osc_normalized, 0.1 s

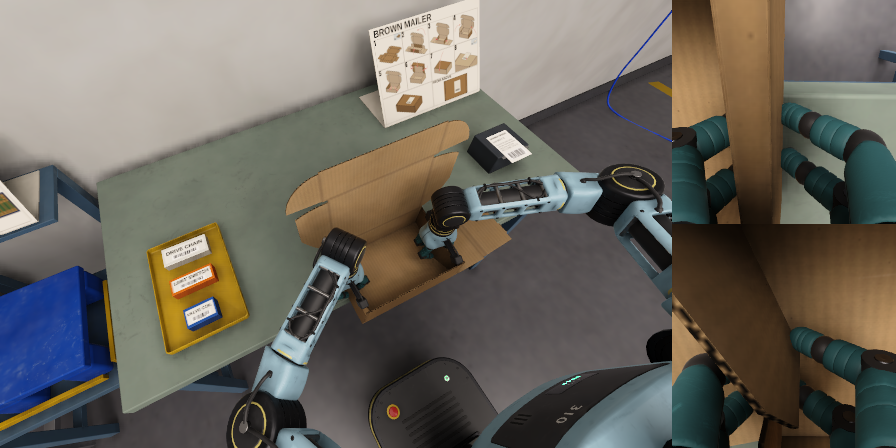R 461 -115 816, 1 -9 -100, 13 99 -9, 0, tips 18 -4 129, 19 11 127, -19 1 128, -19 -12 131. L 469 147 833, 0 0 -100, 0 100 0, 6, tips 19 3 128, 19 -19 129, -19 -19 129, -19 3 129. Base. Camera 256 255 1561, 46 -20 -87, -45 -89 -3

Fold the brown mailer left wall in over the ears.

[0.000, 0.000, 0.000, 0.000, 0.000, 0.000, 1.00, 0.000, 0.000, 0.000, 0.000, 0.000, 0.000, 0.000, 0.000, 0.000, 0.000, 0.000, 0.000, -0.003, 0.010, 0.015, 0.002, -0.070, -0.013, 0.86, 0.000, 0.007, 0.001, 0.000, -0.019, 0.000, 0.000, -0.007, 0.000, 0.000, 0.020, 0.001, 0.000, 0.000, 0.000]
